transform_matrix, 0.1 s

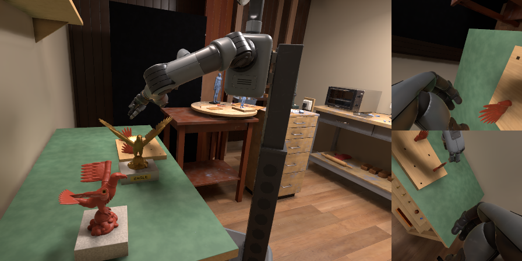R 545 -288 307, 6 -43 -90, 69 67 -27, 35, tips 16 21 123, 26 73 124, 6 72 125, -13 40 67. L 632 47 181, 50 35 -79, -57 82 0, 35, tips 17 -21 123, 26 -73 124, 6 -72 124, -13 -40 67. Base. Camera -46 1073 476, 28 -92 -29, -95 -31 7
right matrix: -0.723 0.688 0.060 0.545 0.605 0.673 -0.425 -0.288 -0.333 -0.271 -0.903 0.307; gripper: 0.035; thumb: 0.016 0.021 0.123; index: 0.026 0.073 0.124; middle: 0.006 0.072 0.125; ring: -0.013 0.040 0.067
left matrix: -0.650 -0.568 0.505 0.632 -0.450 0.823 0.346 0.047 -0.612 -0.003 -0.791 0.181; gripper: 0.035; thumb: 0.017 -0.021 0.123; index: 0.026 -0.073 0.124; middle: 0.006 -0.072 0.124; ring: -0.013 -0.040 0.067
base: 0.000 0.000 0.000

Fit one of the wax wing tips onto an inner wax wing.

right matrix: -0.723 0.688 0.059 0.545 0.606 0.673 -0.425 -0.288 -0.333 -0.271 -0.903 0.307; middle: 0.006 0.072 0.124; ring: -0.013 0.041 0.066
left matrix: -0.632 -0.621 0.463 0.647 -0.503 0.784 0.365 0.048 -0.589 -0.002 -0.808 0.152
